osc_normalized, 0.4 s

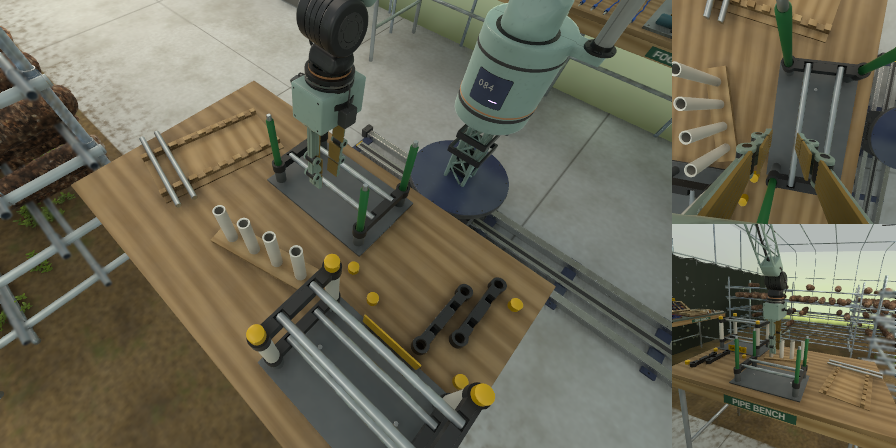R 877 -71 159, 8 0 -100, -100 1 -8, 46. Camera 1248 312 777, -39 -36 -85, -69 72 1

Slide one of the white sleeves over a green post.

[0.649, 0.092, 0.104, 0.000, 0.071, 0.007, 0.45]
